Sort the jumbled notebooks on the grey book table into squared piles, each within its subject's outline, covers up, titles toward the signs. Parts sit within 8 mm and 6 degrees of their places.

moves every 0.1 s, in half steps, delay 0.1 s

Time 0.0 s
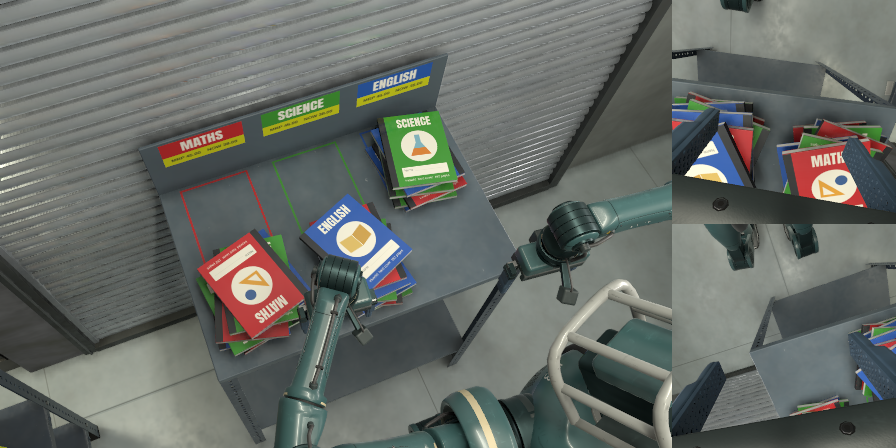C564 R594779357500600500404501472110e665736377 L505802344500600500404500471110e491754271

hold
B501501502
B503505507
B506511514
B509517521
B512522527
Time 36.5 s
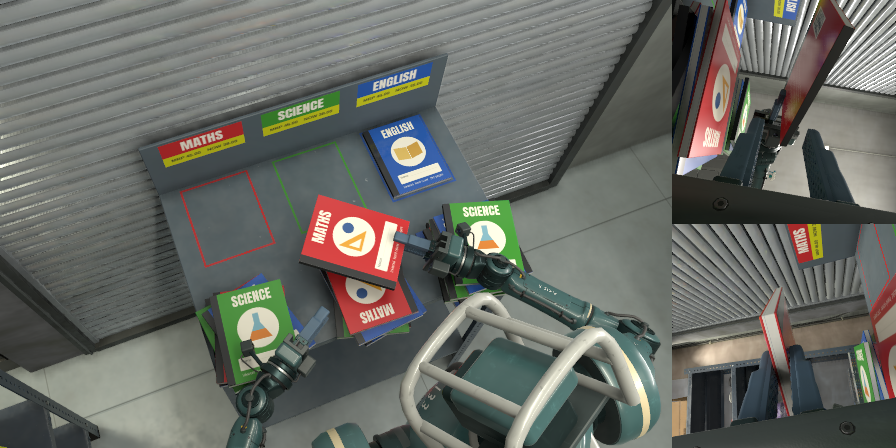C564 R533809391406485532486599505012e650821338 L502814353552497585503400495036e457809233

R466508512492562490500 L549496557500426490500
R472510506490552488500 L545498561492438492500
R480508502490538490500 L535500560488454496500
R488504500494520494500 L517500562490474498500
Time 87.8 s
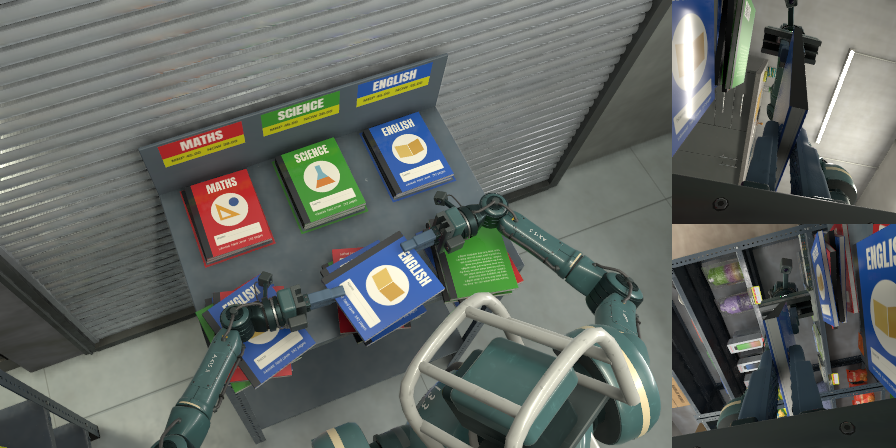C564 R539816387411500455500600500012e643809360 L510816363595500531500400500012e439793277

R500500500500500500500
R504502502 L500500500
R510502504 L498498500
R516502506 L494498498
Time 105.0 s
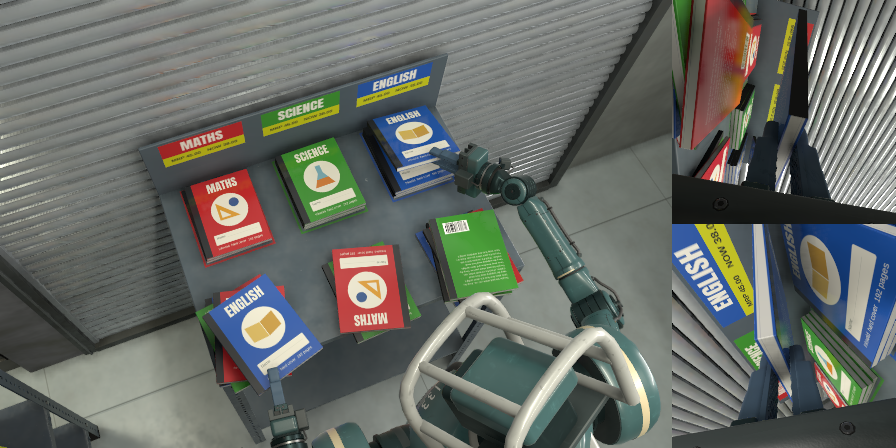C564 R559822451423528557511594468012e637818354 L475824325475501597500400501012e519808205

hold
hold
R498516506502498500500 L500498500
R496532510
R498530508500498502500
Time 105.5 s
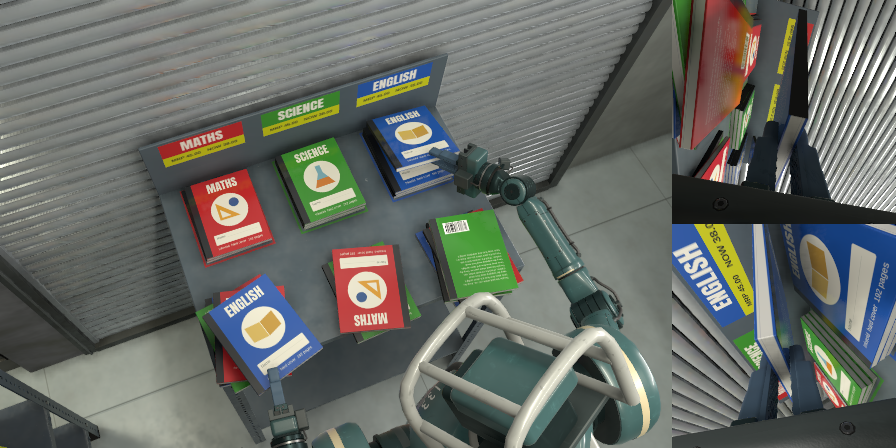C564 R559824451423528557512594469012e636818354 L475823325475501597500400501012e519808205

R500516504500498500512
hold
R498500500500500500512
R498500500494500498500
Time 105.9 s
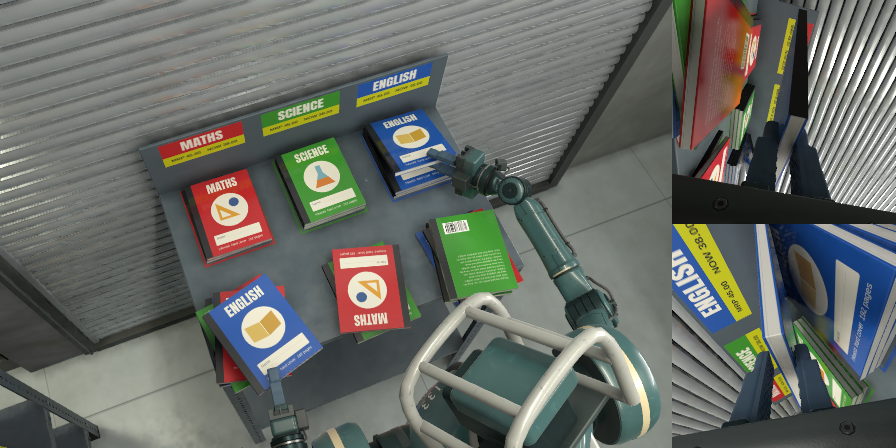C564 R559828453422528556512594469024e634818354 L475823325475501597500400501012e519808205

R500500500488500496510
R504510496486500496500
R504522492484502494509
R504532490482502494500
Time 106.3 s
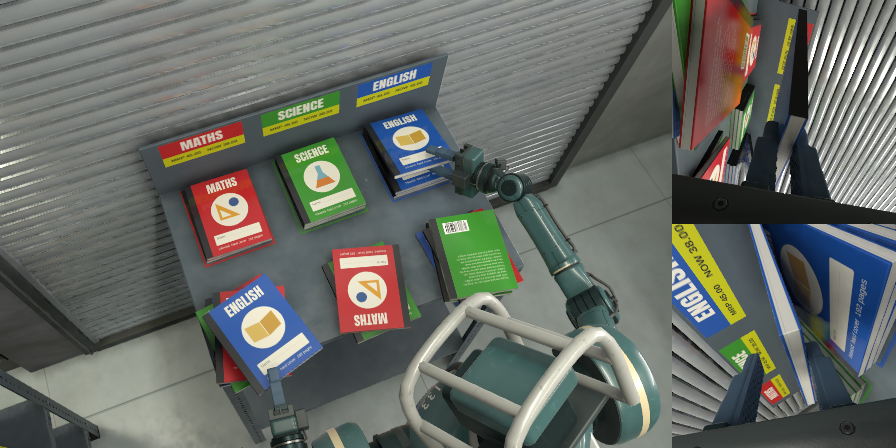C564 R558829452423534554514592462038e635817356 L475823325475501597500400501012e519808205

R504532490480500494500
R504528492478500492500
R504518492476500492500
R504508486484500494500
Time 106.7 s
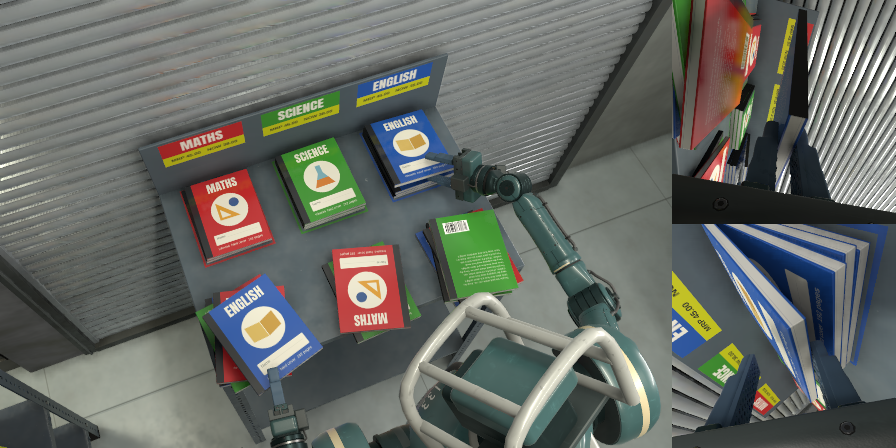C564 R559836451425546548518584449046e635815357 L475823325475501597500400501012e519808205

R506502478
R508500474
R508498480
R500502502500498500500
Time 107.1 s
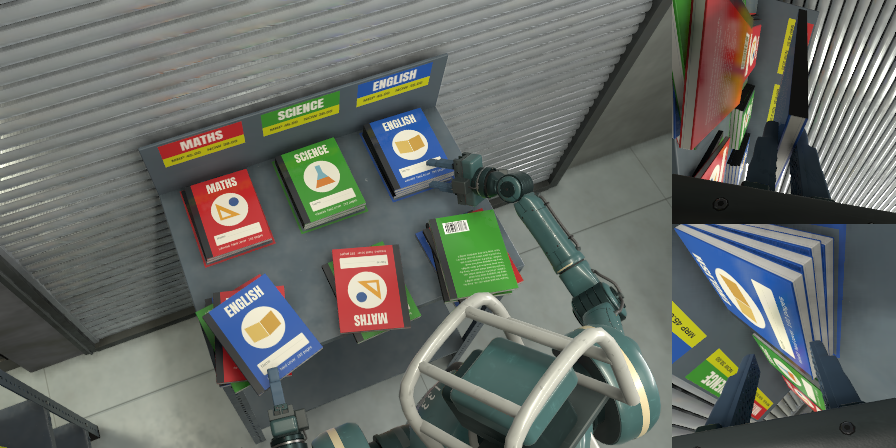C564 R561837447427551545521580443046e638815356 L475823325475501597500400501012e519808205

R492502522
R492500520 L500498500502500500500
R496500508 L500498500
hold
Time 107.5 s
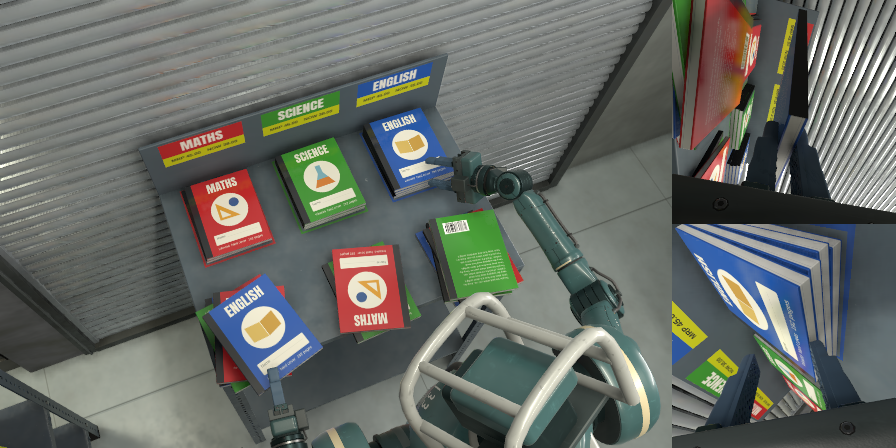C564 R560837449426551544521580444046e636814358 L475823326475501597500400501012e519808205

hold
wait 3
R502502502
hold
hold
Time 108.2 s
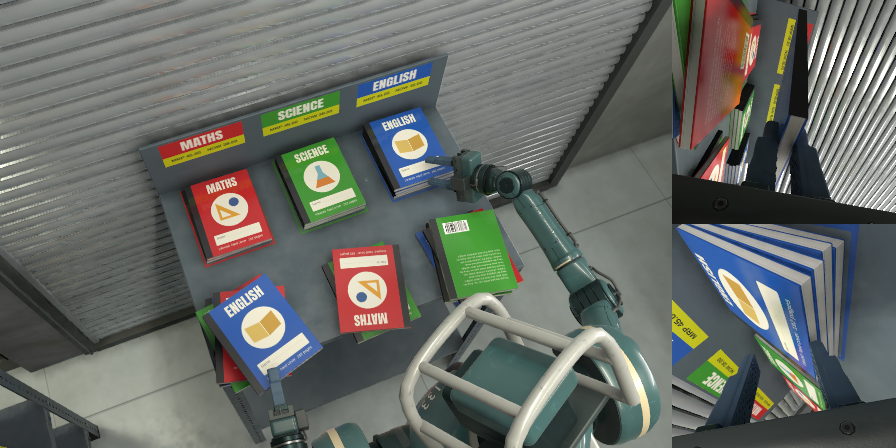C564 R560837449426551545521580444046e636814358 L475823325475501597499400501012e519808205

R500500500
hold
R500496488498500494490 L508496516506512504500
R500492468498498482500 L524488542510534512500
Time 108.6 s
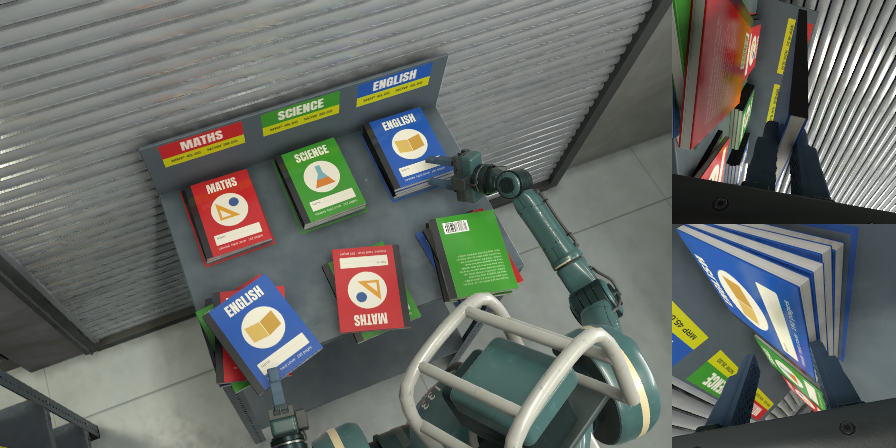C564 R560837449427551544521580443046e636814358 L476823326476500597500400500012e519808205

R499488448500500470500 L539482566512552516500
R497484430502506464500 L551480585510562516500
R495482418508514464500e522508478 L557482595506560512500
R495480408518522470500e510524464 L561484603500552508500
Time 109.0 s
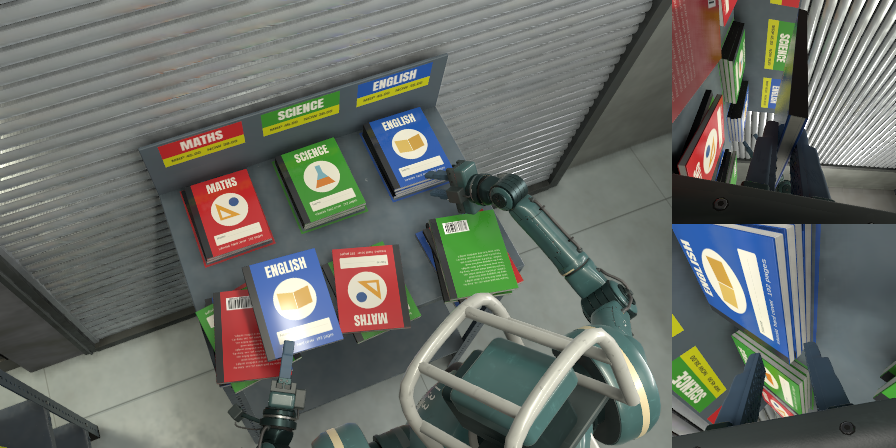C564 R560834436441566547537574444036e641813357 L485820341516493598509401491012e492813211

R491476402528528482500e503540446 L559492601494534502500
R489472396534532496500e493554424 L557496599492514498500
R485468394538530510500 L555498595492492494500
R481466392540526522500 L553498593494472492500
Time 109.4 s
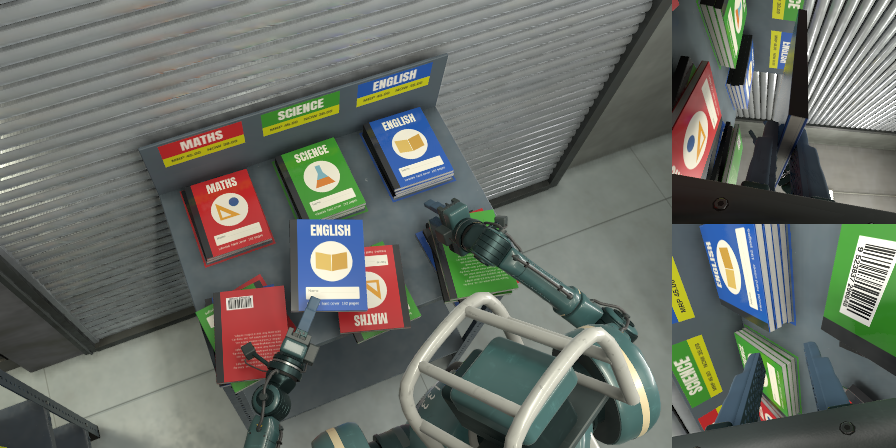C564 R557828415459558571533581452036e643821346 L497819363535498594508400494012e462815236

R473468396540520530500 L551500585498458490500
R463468404538510532500 L549500575500450490500
R451472415538498528500 L543498560500448492500e633576568
R435478431536488522500 L533498544500450492500e641558554
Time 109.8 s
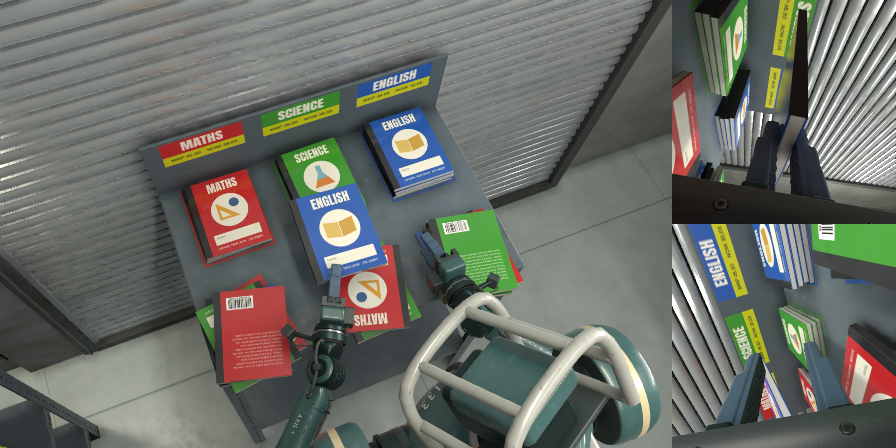C564 R551821393459526587509596475036e639832320 L507819380504499600503400499012e473828255

R423486449534480516500 L524496526502462494500e618536533
R422490471530478510500 L512498510e558514513
R432496499520482504500 Le514502502
R448498529
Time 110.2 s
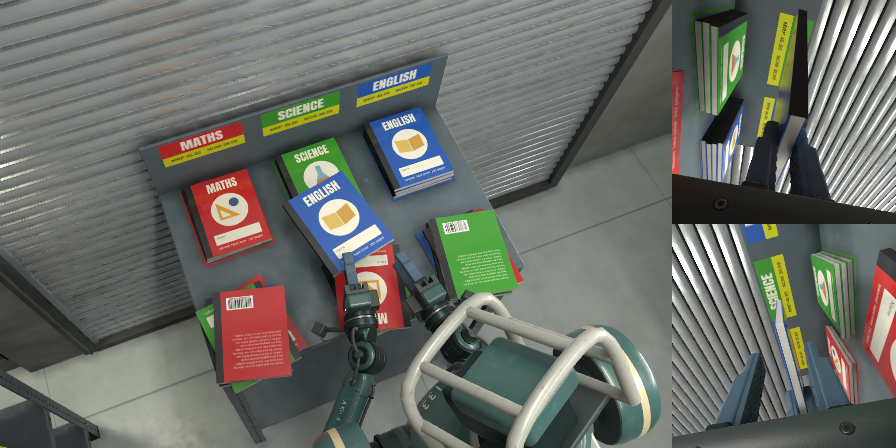C564 R535818384446501584500600498036e634834310 L511819385482499598501400500012e495836263

R461498546502498500500
R469500548
R476500538500500500464
R486500524
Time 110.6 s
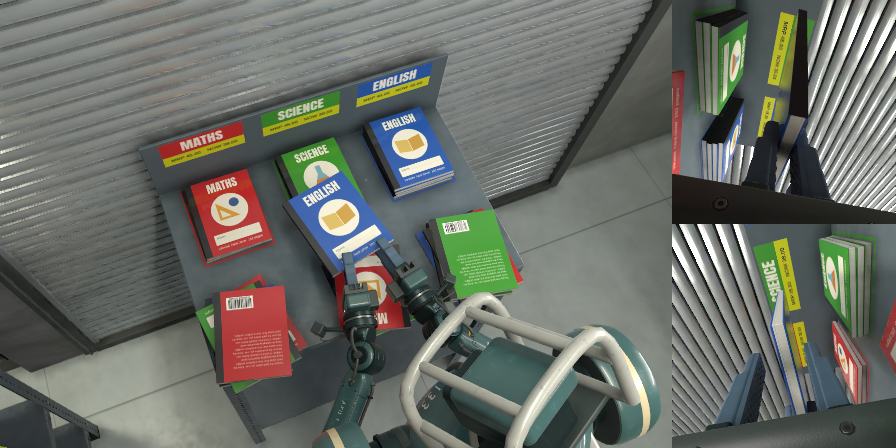C564 R527818393444499583500600501035e625835318 L511819385482500598501400500012e495836263

R494500512
R498500506
L500500498500500500500
hold
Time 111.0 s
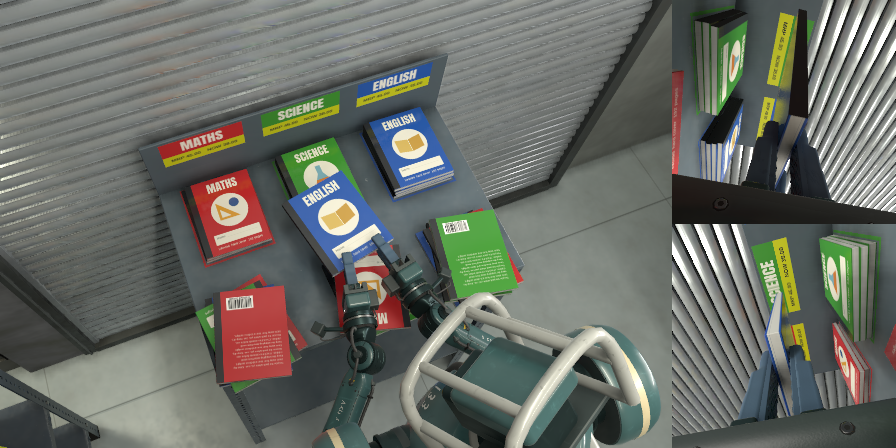C564 R525818395444500583500600501012e623835320 L511819385482500598500400500012e495836263

R500498502
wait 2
R500498500 L500500498500500500528
L500500496
R498498500 L500500492
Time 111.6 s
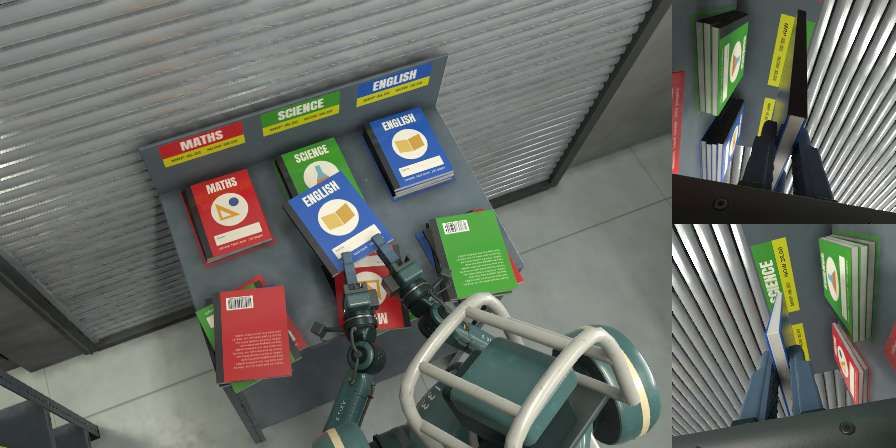C564 R525818395444500583501600500012e623835321 L511819385481500598500400500019e495836263

R498498504 L502500484
R498498512 L504500468502500500500
R500498522 L505502454500498500526
R512496536498506498500 L481502446490490502500
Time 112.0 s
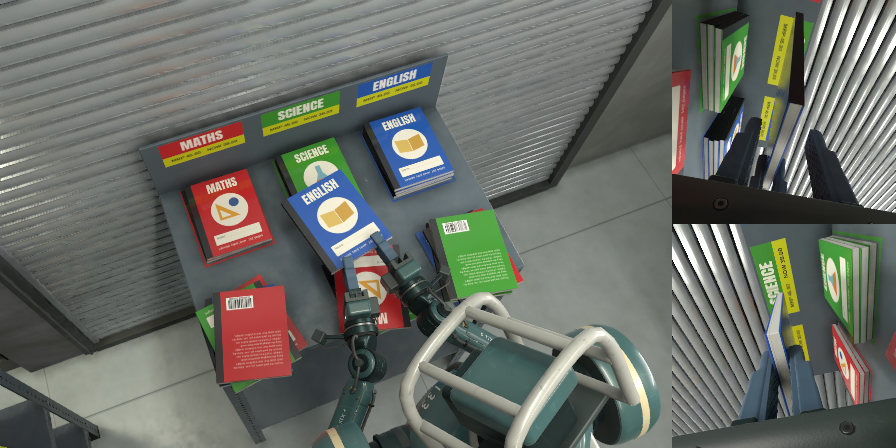C564 R525818397444500583501600500012e622835321 L511819380481499598500400499044e495836259

R527494552496512494500 L451504445478482502500
R541494566494518492500 L427508445470474492500
R553494577490520490500 L415512443466472482500
R561492583488518490500 L407514441468478478500
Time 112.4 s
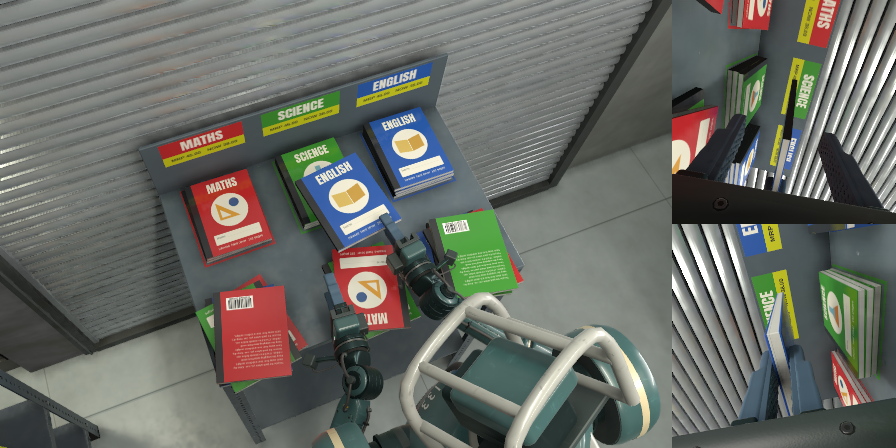C564 R531818409453507588506600495012e622834328 L500820368468517593495401516066e493834251

R567492587488516490500 L403514441470486476500
R571492589486514492500 L403516441476494480500
R573494591486510494500 L409516445484504488500
R573496589486506496500 L415514451492510498500
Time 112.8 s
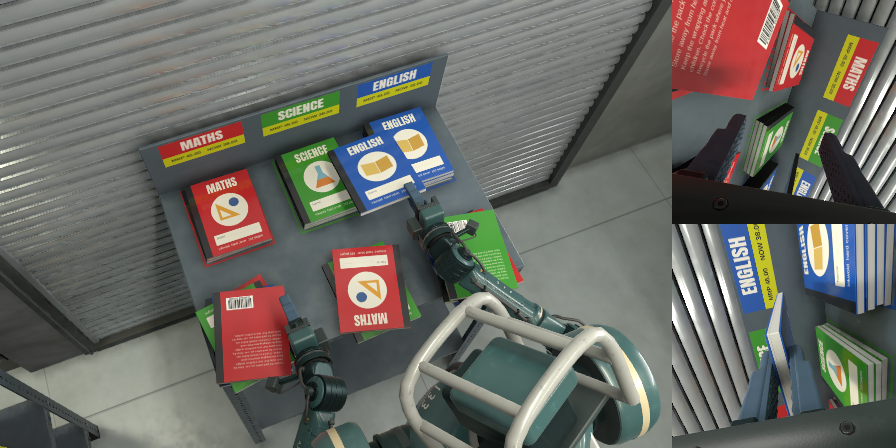C564 R546816428464521591513598483012e626829340 L479824355465540585479409534066e481829243

R571498585486504496500 L424514459498516504500
R565500579488502500500 L438516471502518508500
R557504571490502504500 L452516483502518510500
R549512561492500506500 L472512492502512508500
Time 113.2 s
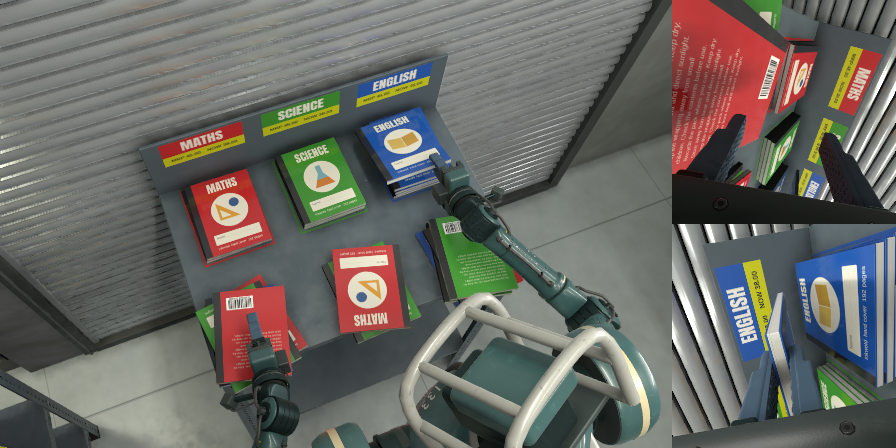C564 R560817446466531589515595472012e635820351 L464827348474540588486408538066e463810227

R537514548496500506500
R520510526
R506502508
hold
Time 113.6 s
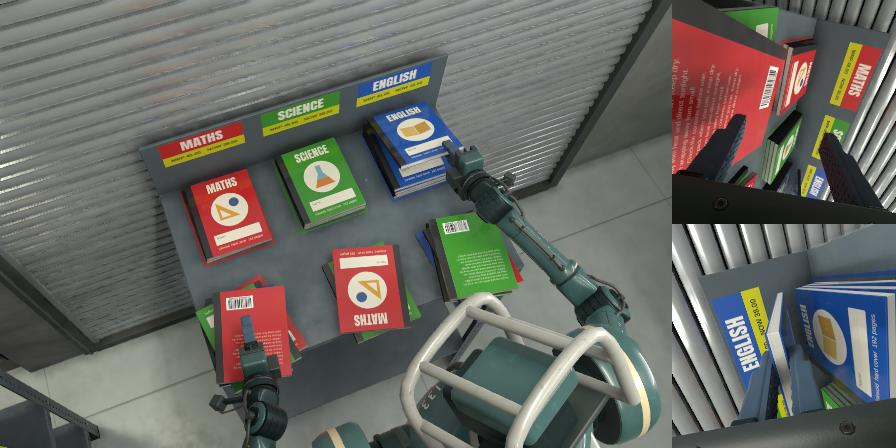C564 R567819455466533588512594469012e639816355 L462828347477539589490408538066e460806224

hold
hold
R500500500
R498510502500500500500 L496508508
R498526508 L492522522
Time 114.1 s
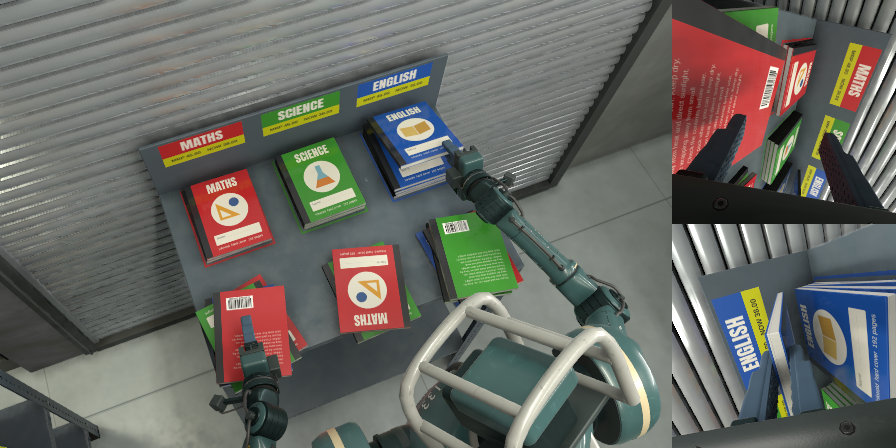C564 R567820455466533588512594469012e639816355 L462828347476539589490408538066e460806224

R496532512 L494528526
R498524508500500500500 L498524514
R498512502500500498512 L500516496
R500500500 L502508480
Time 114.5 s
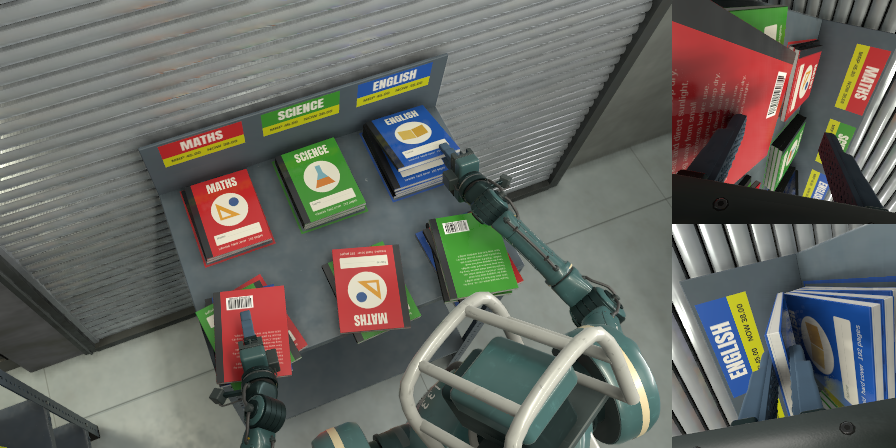C564 R566825457466534588513594468012e637817355 L461833351476539589490408537065e461810228

R500498500498500500514 L504508464
R500498502492500498500 L505508452
R500504498486500496510 L505506450496498500500
R502518494484500494500 L504506458
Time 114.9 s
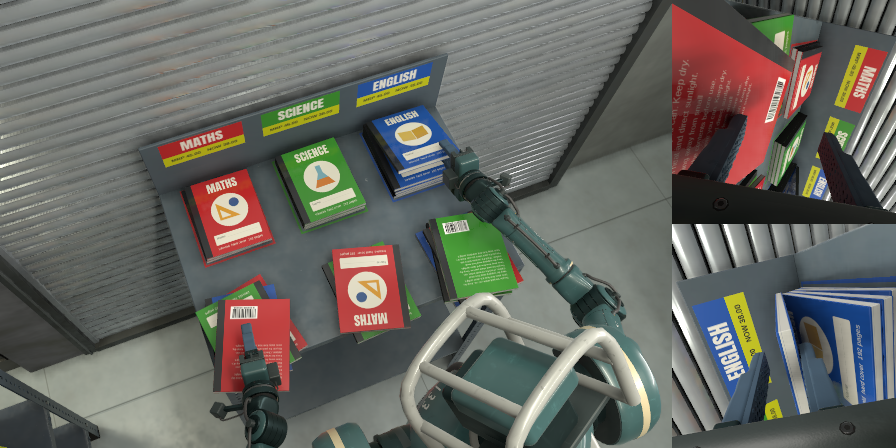C564 R566825457467538586514593465032e637816356 L462833343476538589490408537064e464807221

R502530492486500494509 L502500472
R504534492486500494500 L500488484
R504530492486500494500 L494482470506502500491
R504522492486500494500 L489484436518506502500
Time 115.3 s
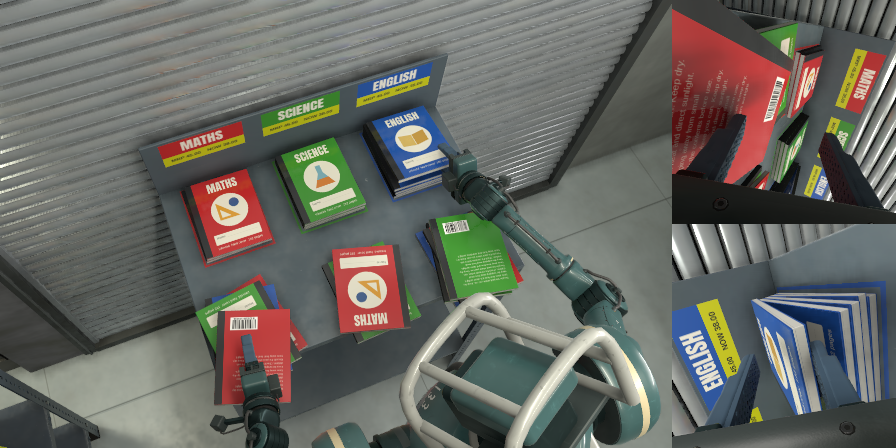C564 R567832455469549582519587455046e637814358 L462831338476539589490408538066e466803216

R504512490488500496500 L485494406526508504479
R506506484488500496500 L479508388530510506500
R506504480488500496500 L479524390532510508482
R506502478 L485544418532510508500
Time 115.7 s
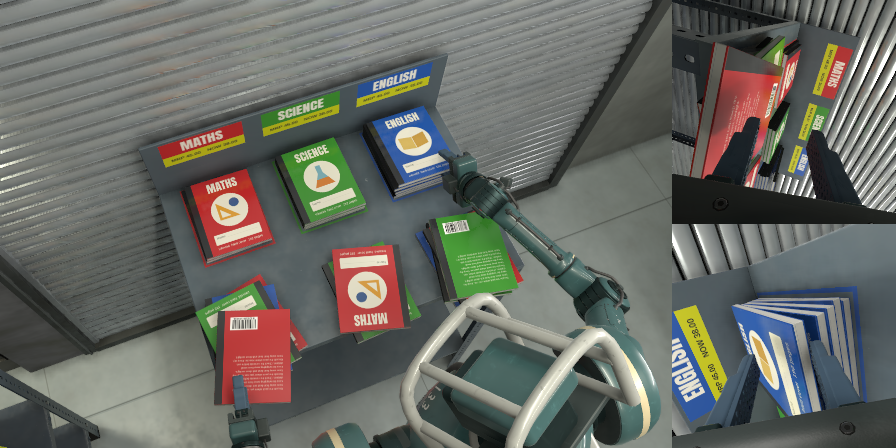C564 R568834452471557577522582447046e638813359 L458831317481521596495402520039e488796199

R506500484 L493556456528508506500
R498500506 L498552492522506504500
R490502524 L500540518514504502500
L498522540
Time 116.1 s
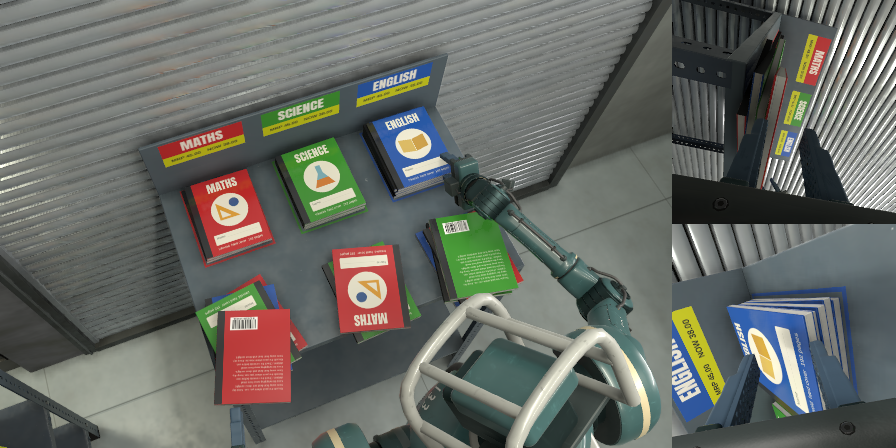C564 R569834452471558576522581446046e639813358 L457842310486502599499400502030e505805202

R498502506 L495506546500502500470
L496500536
L498500520
L498502508
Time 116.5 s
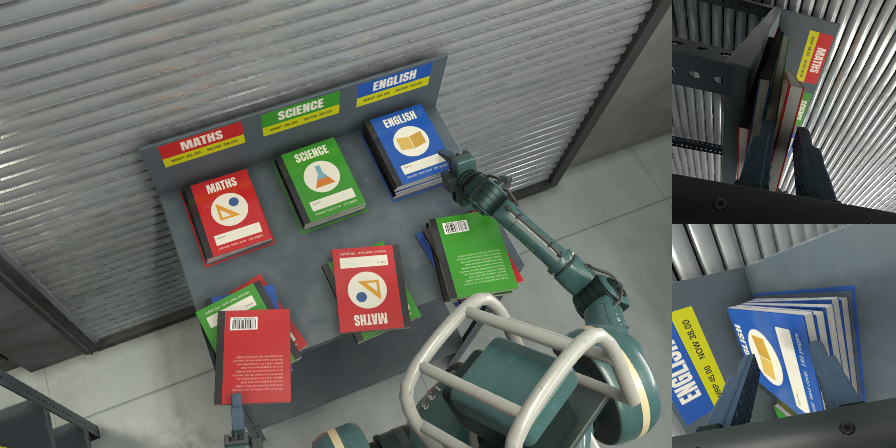C564 R568834453471559576522581446046e637812360 L456844318487500599500400500013e502811207

L500498504
L500486502
L500470502
L498448508
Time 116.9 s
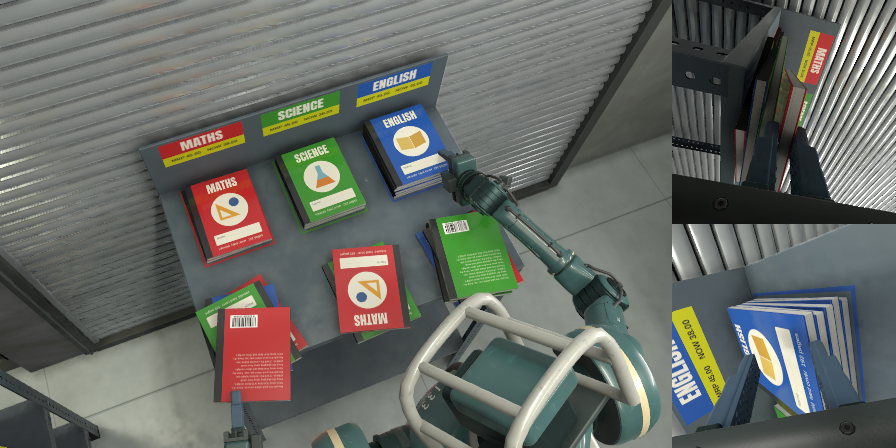C564 R568834453471559576522581446046e637812360 L456842319487501599500400501012e501811208

L498432516
L498428524504500500500
L498440524
L498464514
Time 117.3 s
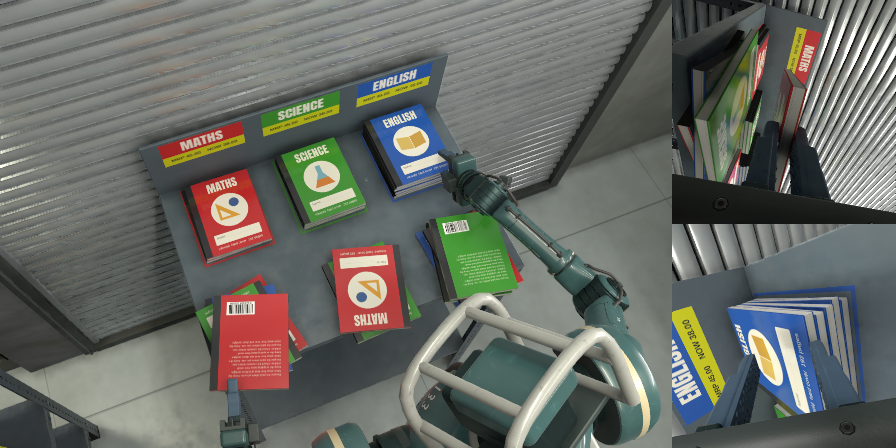C564 R568834453471559576522581446046e637812360 L455829322487501599500400501012e496807205

hold
hold
hold
R504496474498496514500 L500496514502502476500
R511490446498492528500 L500494530505504452500
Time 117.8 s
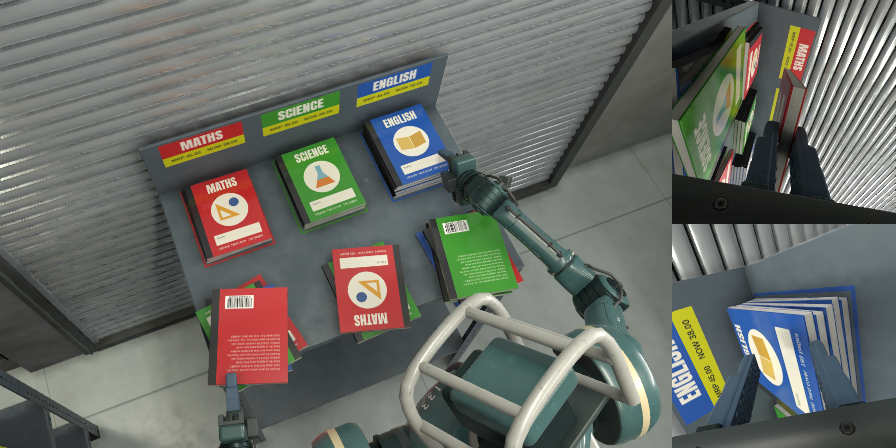C564 R568834453471559576522581446046e637812360 L455826323487501599500400501012e494806204

R519484424500488534500 L499490544505504434500
R523482408504484534520 L499488552503504420500
R525480396508482530500 L499486560499502410500
R527478386512482522500 L499486568495498402500
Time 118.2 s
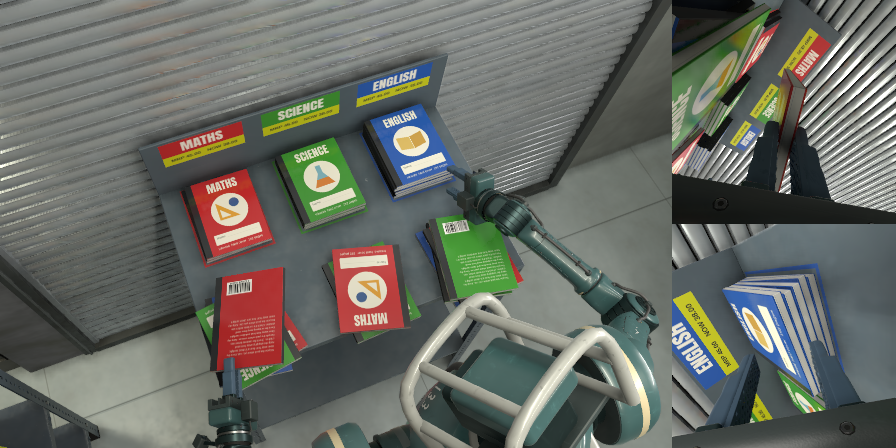C564 R571832438452550572508584447046e653813348 L455825332490504599455411499012e481805208

R527480382516482510500 L499488572493494396500
R527482384520482498500e569470411 L499488574491490394500
R525486394520482488500e557468421 L499488576491486394500
R523492404520482480500 L501488580491482392500e469540582
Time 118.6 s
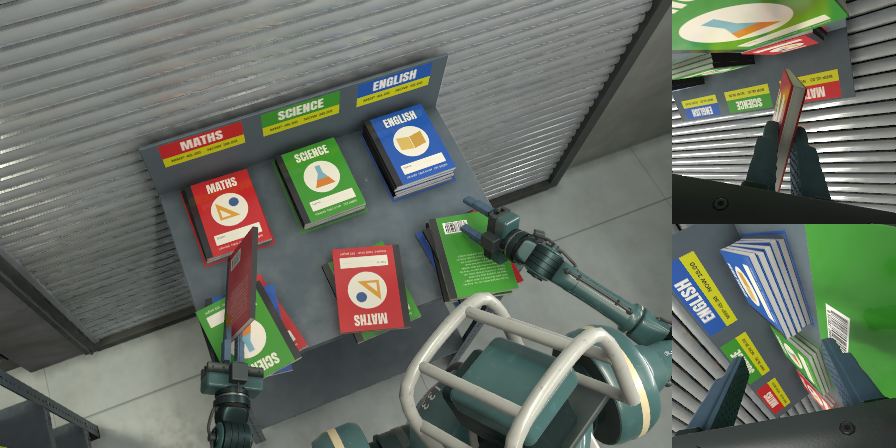C564 R577827413439538570507590457066e671807329 L454823347492517598406466499012e464804219

R519500426518486478500 L501490580489480396500e491558590
R513506448516488478500 L501490584489478398500e509568602
R506506474508494486500 L503494586491476404500e527572612
L503496588495472410500e543568620
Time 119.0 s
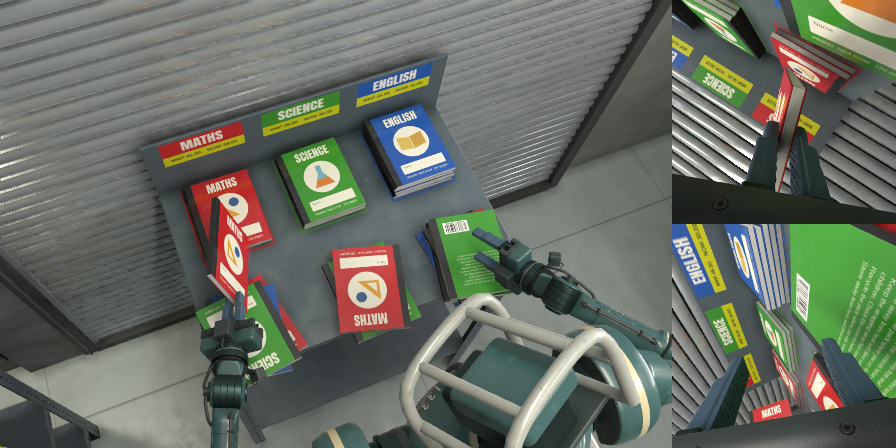C564 R581827396437538568525592471066e679801318 L455821365496532595411541483012e460815239

R502502500 L503498590497468418500e559562627
L505500588499466426500e569548625
L505504588503462436500
L503506584505458446500
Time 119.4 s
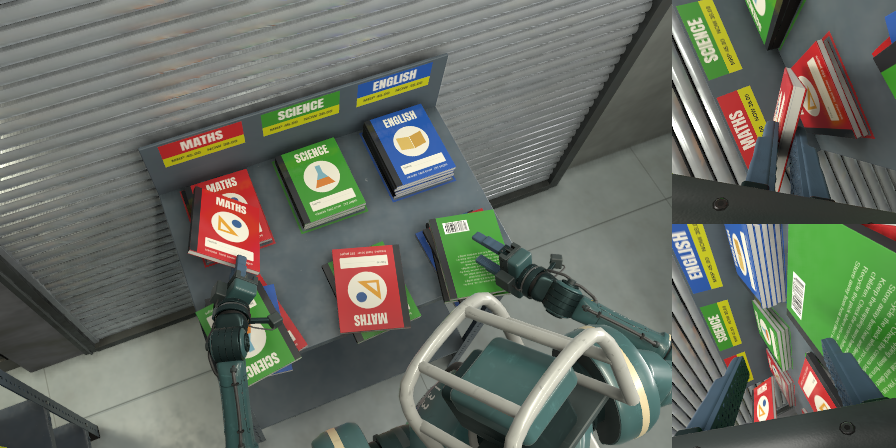C564 R581827395437539567527592472066e679800317 L455821384497539592458583463012e471828266

L501510578509458454500
L501514572512460464500
L501522560514466476500
L501524548512474484500
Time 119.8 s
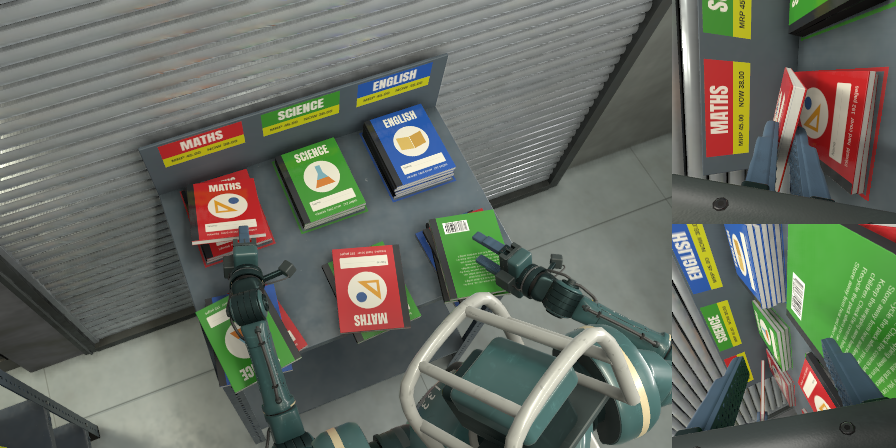C564 R581827395437539567527592472066e679800317 L456823402483538591502592461012e490831288

L500516526508484492500
hold
L498500498
hold
